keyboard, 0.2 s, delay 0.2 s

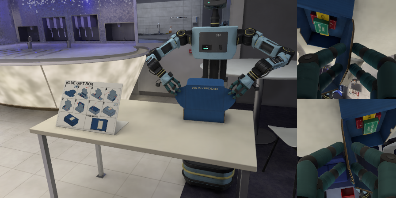R 165 424 1398, 65 73 -22, 46 -14 88, 8, tips 19 -10 131, 19 15 131, -19 15 131, -19 -9 131. L 470 424 1307, -66 73 16, -9 13 -99, 6, tips 19 14 132, 19 -8 131, -19 -14 131, -19 12 131. Base. Camera 612, -1 32 95, 100 4 0

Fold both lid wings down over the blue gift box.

R> d4 f1 w8 k2 e7 j1 x8 thumb 0 14 -7 index 0 -20 -10 middle 0 -21 -9 ring 0 17 -11 L> d1 w9 k2 q7 j1 x6 thumb 0 -5 -2 index 0 5 -3 middle 0 8 -3 ring 0 -4 -3
